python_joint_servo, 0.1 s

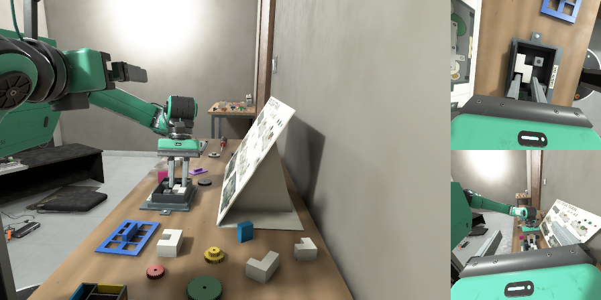R joints 26 34 11 119 -62 83 -41, 478 -234 1116, 10 99 -7, 99 -9 14, 110. L joints 59 27 -65 107 -108 89 -19, 532 22 838, 0 -31 -95, -100 -1 0, 24. Torso joints 563. Base. Camera 696 -688 1124, -5 97 -25, 100 6 2
right.servo_j([0.460, 0.589, 0.193, 2.070, -1.085, 1.450, -0.715])
right.gripper.move(0.110)
left.servo_j([1.029, 0.474, -1.127, 1.859, -1.891, 1.552, -0.328])
left.gripper.move(0.024)
torso.move(0.563)
base.move(0.000, 0.000, 0.000)

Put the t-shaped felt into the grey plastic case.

left.servo_j([1.069, 0.476, -1.114, 1.883, -1.865, 1.592, -0.312])
